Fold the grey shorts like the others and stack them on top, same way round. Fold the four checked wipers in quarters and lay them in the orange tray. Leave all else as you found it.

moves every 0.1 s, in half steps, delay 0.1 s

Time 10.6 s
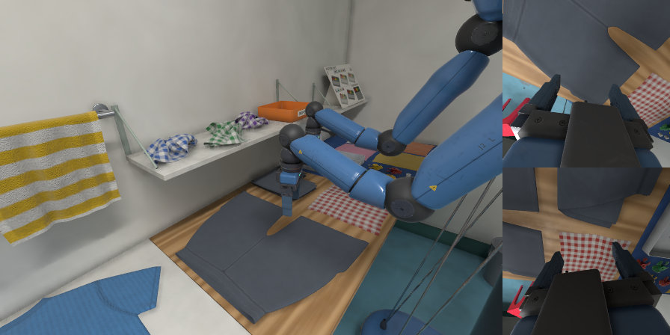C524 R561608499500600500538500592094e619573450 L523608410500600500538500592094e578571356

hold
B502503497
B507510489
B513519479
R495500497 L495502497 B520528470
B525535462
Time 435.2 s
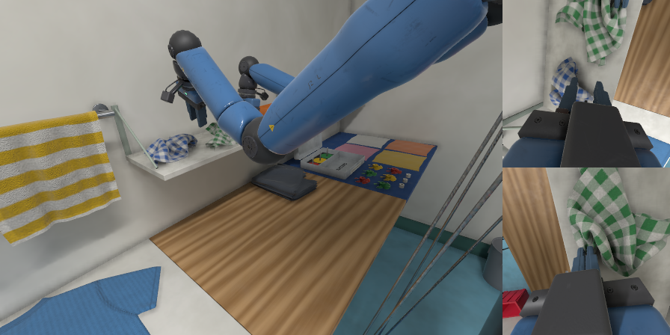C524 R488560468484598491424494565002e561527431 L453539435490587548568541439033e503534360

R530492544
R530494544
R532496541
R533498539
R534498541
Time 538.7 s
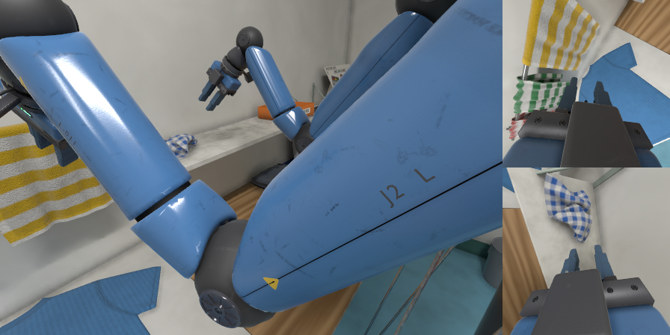C524 R458528443433571521445433550033e535550401 L414528340447571547571567479034e492546291

R512500515 B499500509
R509500510500502500500 B499500506
R506500507 B499500504
hold
R502498501
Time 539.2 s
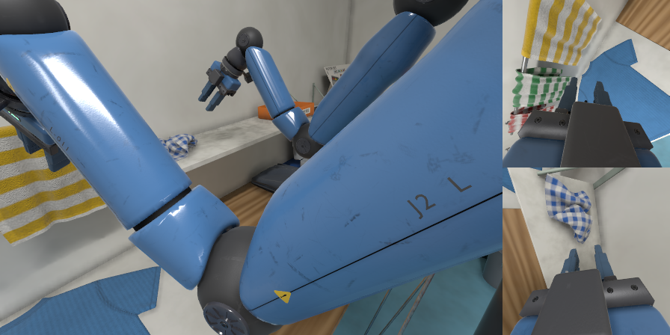C524 R458528443433571521444433550033e535550401 L413528336446571545572567480034e494546288

hold
hold
hold
hold
R501502502499498498500
R498504507501496496500
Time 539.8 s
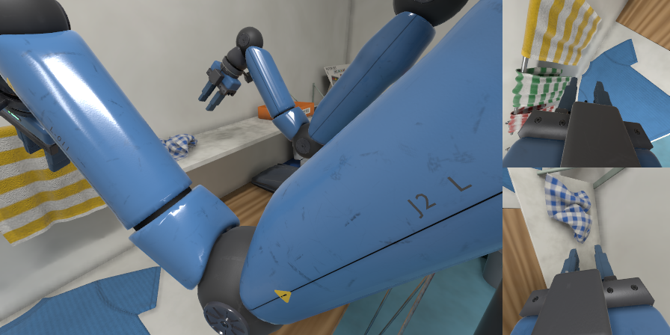C524 R458528443433571521444433550033e535550401 L413528336446571545572567480034e494546288

R495508514499494490500
R493514521500492485500
R491522527501488481500
R488526532500486477500
R486526533500484475500
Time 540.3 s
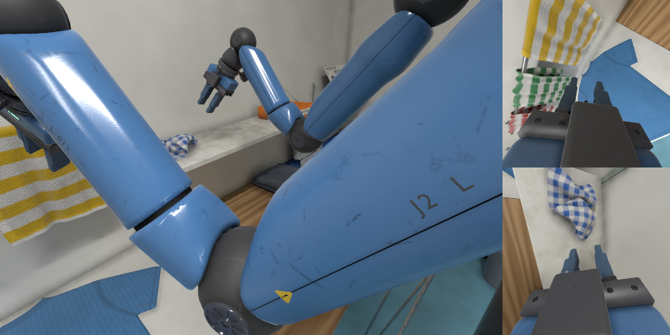C524 R456532448442580516432442544033e530544407 L414528336446571545572567480034e494546288

R484528531501484475500
R483530529501484475500
R481530528500484475500
R478530527501484473500
R478530525501484475500
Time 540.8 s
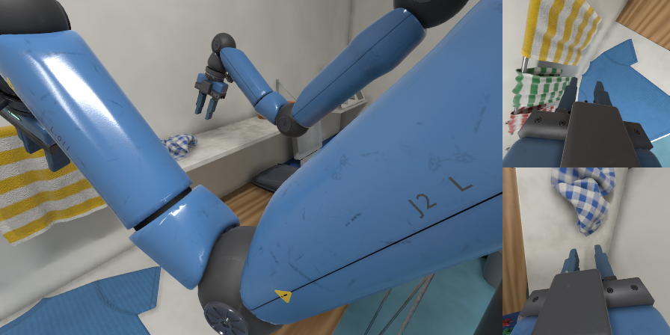C524 R451540456459591508415459533033e524536412 L414528336446571545572567480034e494546288

R477530523501484475500
R477532523501484475500
R475532521500484475500
R476532519500486477500
R479526516501488481500
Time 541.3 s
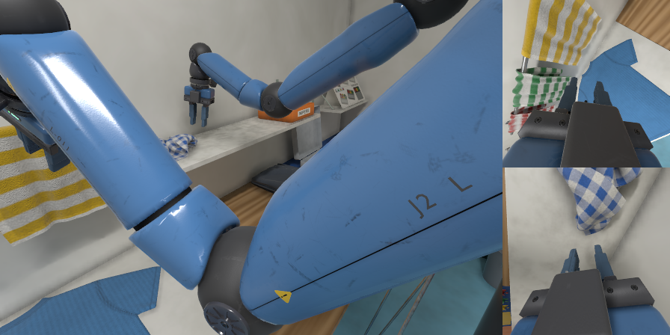C524 R444549463483598504403482518033e514522416 L413528336446571545572567480034e494546288

R483522513502490485500
R488514508501492489500
R494508502500496494500
R498502501
hold
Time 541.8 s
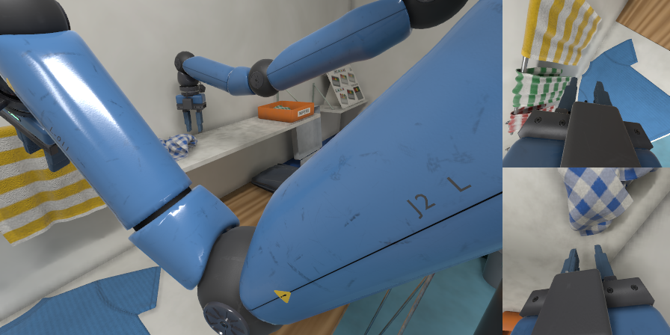C524 R440555466496600503401496509033e507509418 L413528336446571545572567480034e494546288

hold
hold
R499502498
R499504498
R499508496
R500512492
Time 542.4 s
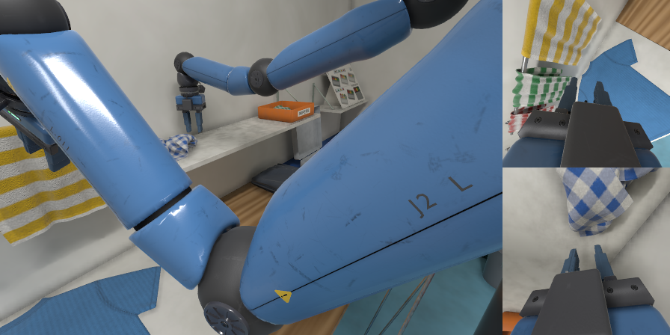C524 R440555466496600504401496509033e507509418 L413528336446571545572567480034e494546288

R499516490
R499518488
R499520488
R499520488
R497516488
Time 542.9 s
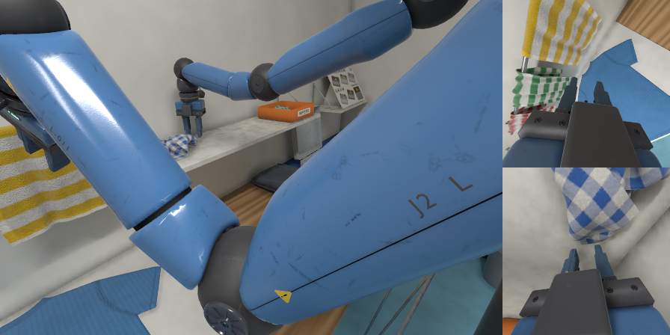C524 R440561463496600503401496509033e507513416 L413528336446571545572567480034e494546288

R497512490
R500508494
R501506496
hold
hold
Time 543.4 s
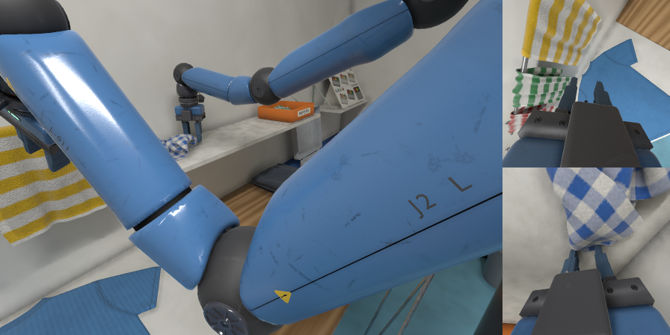C524 R439563461496600504401496509033e508514415 L413528336446571545572567480034e494546288

hold
R502500499
R502504499
R500506500
R500508500
R500508500
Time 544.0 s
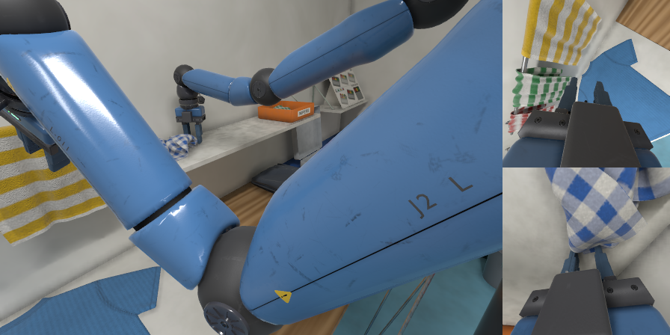C524 R439565461496600504401496509033e508514415 L414528336446571545572567480034e494546288

R502508499
R502512499
hold
R500510500500500500495
R496510499
R494510500500500500488
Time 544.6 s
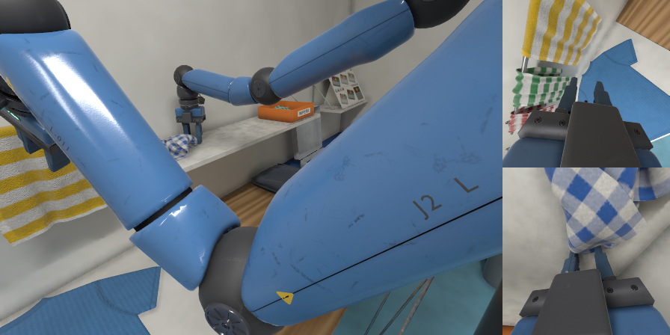C524 R439565461496600504401496509032e508514415 L414528335446571545572567480034e494546288

R492510500
R488510501501500502481
R488510501
R490512501500500500493
R492512502499500498493
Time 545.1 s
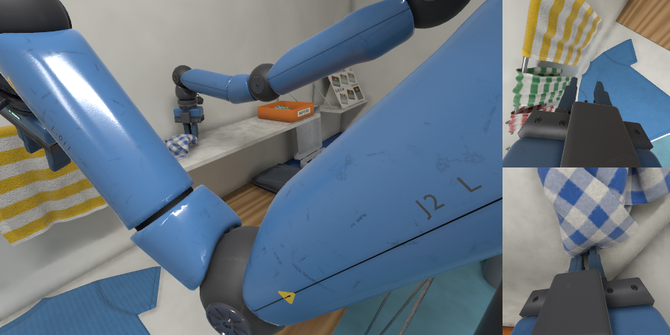C524 R437565461495600504401495509014e506512415 L414528335446571545572567480034e494546288

R496512501499500498495
R494512502
R494512502
hold
hold
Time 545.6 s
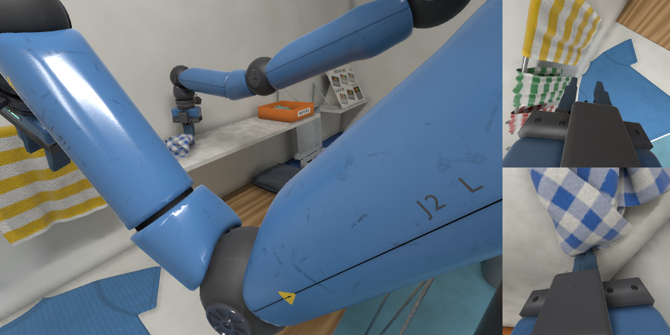C524 R436565461496600504401495509002e505508415 L414527335446571545572567480034e494546288

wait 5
R500514500
hold
hold
R502508501500500500500
R506500500499502502500
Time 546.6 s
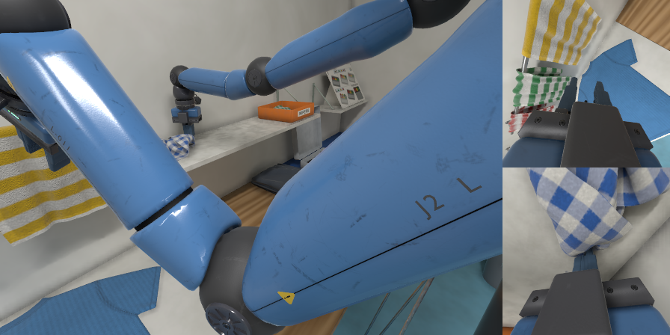C524 R436565461495600504401495509003e505508415 L414527335446571545572567480034e494546288

R513486501497504505500
R521468501498506509500
R531450500497510513500
R537442498496510518500
R539438500497510521500
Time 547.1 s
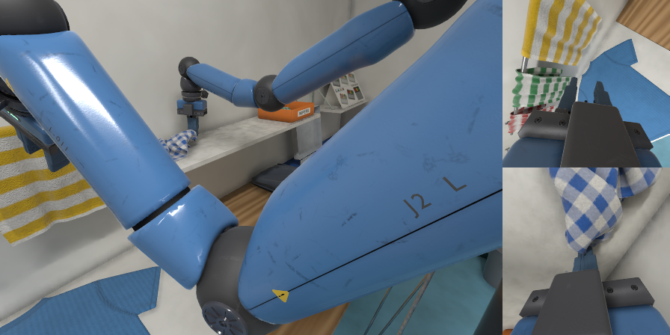C524 R441557461486599503402486515002e510519415 L413528336446571545572567480034e494546288

R539438500499512525500
R540440504499512525500
R541442506499512525500
R545448506499512527500
R550458507499512527500
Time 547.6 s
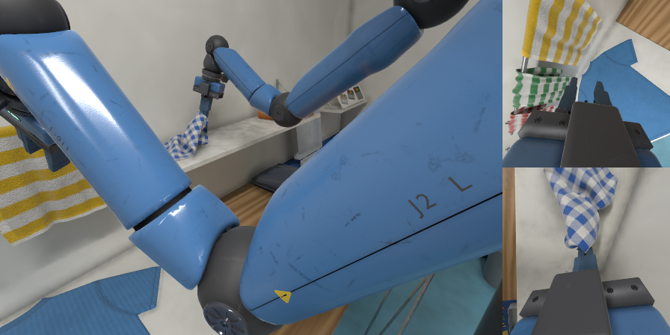C524 R453539462461592505412461527002e524533416 L413528336446571545572567480034e494546288

R557472512500512525500
R564484516501514520500
R567490517500514516500
R570492521502512514500
R569494525502512514500
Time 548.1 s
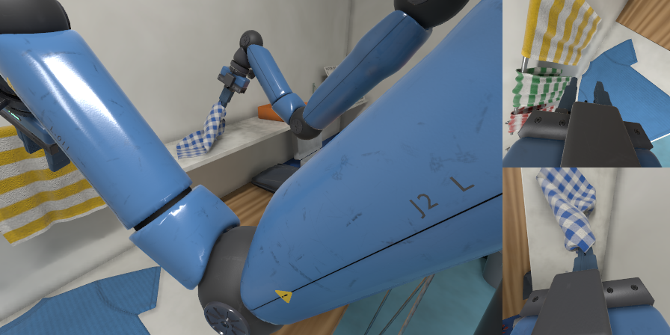C524 R469534466446583511424446536002e535541417 L414528336446571545572567480034e494546288

R567496527501512512500
R567500532500512508500
R566504536497512503500
R562514539493510498500
R560526538492508494500
